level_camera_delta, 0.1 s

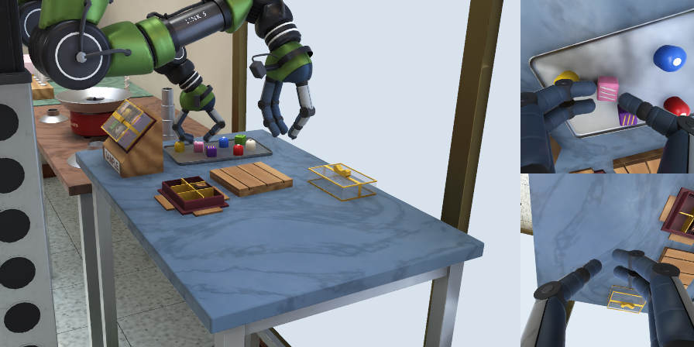R 54 288 1048, 0 100 0, -75 0 66, 12, tips 0 -15 145, 12 14 147, -12 14 147. L -150 460 1520, 2 100 0, 100 -2 7, 24, tips 0 21 129, 12 -20 130, -12 -20 131. Base. Camera 490, 1 34 94, 100 -2 0

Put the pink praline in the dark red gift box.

R500500500500500500499t500500500i500500500m500500500 L501505501500500500493t500496500i500505500m500505500 B500500500
